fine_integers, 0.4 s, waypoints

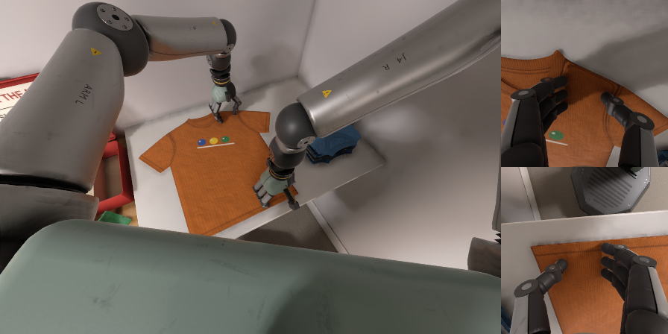R 341 -40 19, -1 1 -100, -54 84 1, 52, tips 0 -36 145, 23 33 147, 0 33 147, -23 33 147. L 681 179 19, -1 0 -100, 54 -84 -1, 51, tips 0 35 145, 23 -34 146, 0 -34 146, -23 -34 146. Base. Camera 121 8 550, 50 6 -86, 12 -99 0
34113,-3983,1908,8792,-30040,-146,5165,0,-3592,14494,2303,3338,14680,0,3342,14676,-2303,3349,14670,68100,17898,1891,-30099,-8796,174,5108,0,3498,14492,2303,-3393,14629,0,-3380,14650,-2303,-3382,14644,0,0,0

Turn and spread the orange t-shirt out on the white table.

34118,-4043,1644,8791,-30090,-79,1514,0,-1297,13930,2303,1902,14450,0,1903,14446,-2303,1923,14439,68022,17915,1556,-30082,-8788,237,1663,0,1298,13962,2303,-2042,14439,0,-2030,14463,-2303,-2019,14458,14,-1,-9
